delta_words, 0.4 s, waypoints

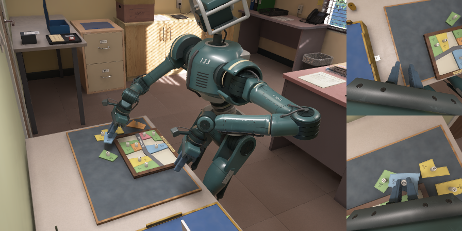R -263 750 1178, -46 88 -11, -31 -4 95, 13. L 44 682 870, -43 90 1, 2 0 100, 24. Base. Camera 838, 2 48 88, 100 -4 0

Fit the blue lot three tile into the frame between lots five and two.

R right 57 near 34 tipaway 1 cw 26 close 7 L right 0 B500500500
